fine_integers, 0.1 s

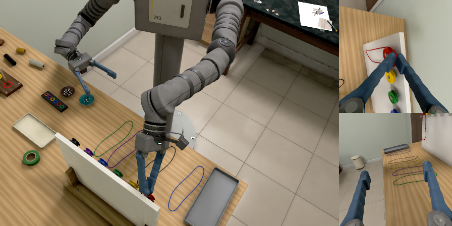R 407 -222 170, 53 83 -14, 84 -54 -1, 124. L 873 83 304, 70 4 -71, 61 -56 56, 1. Camera 1189 148 1093, -60 -5 -80, -18 98 8
40700,-22212,17033,-17463,-9459,-15089,12400,87300,8328,30406,23285,12554,9862,57

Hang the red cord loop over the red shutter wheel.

40703,-22209,17033,-17463,-9457,-15090,12400,86939,7553,30061,23288,12550,9844,0
